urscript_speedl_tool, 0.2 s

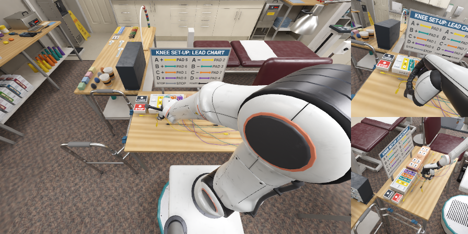R -96 644 475, -37 93 7, 17 0 99, 0, tips 25 58 154, 27 73 157, 10 64 89, -15 61 79, -31 59 72. Base. Head 0 54. Camera 864, 0 81 58, 100 0 0

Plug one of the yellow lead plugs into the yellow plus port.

speedl(in_tool([0.000, 0.000, 0.000, 0.00, 0.00, 0.00]), a=5)
rq_move(255)
set_thumb([0.000, 0.000, 0.000])
set_index([0.000, 0.000, 0.000])
set_middle([0.000, 0.000, 0.000])
set_ring([0.000, 0.000, 0.000])
set_little([0.000, 0.000, 0.000])
set_base([0.000, 0.000, 0.00])
set_head([0.00, 0.00])
